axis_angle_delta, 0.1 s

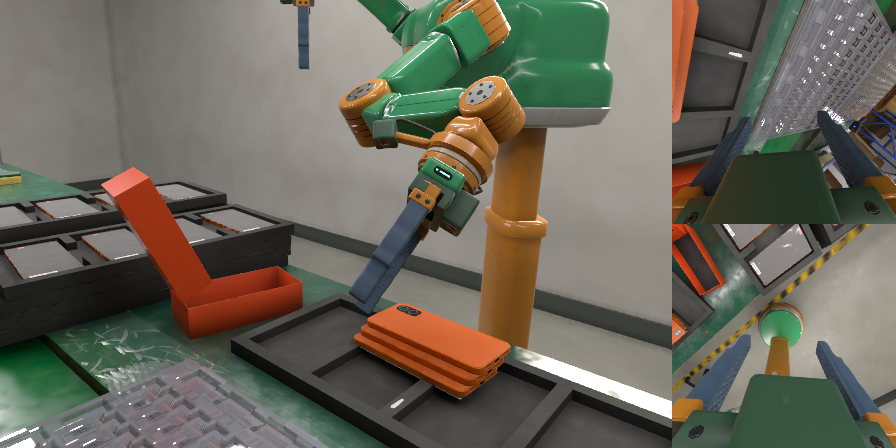R 329 4 362, 0 0 -100, 0 -100 0, 80. L 265 525 135, 58 35 -73, 15 84 52, 80. Camera 317 967 331, -5 -96 -27, -100 5 1

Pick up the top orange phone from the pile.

right position: 0.0 0.0 0.0; rotation: 0.53 -0.85 0.00 0.1
left position: -1.8 -0.8 -0.4; rotation: -0.16 0.84 -0.52 9.6
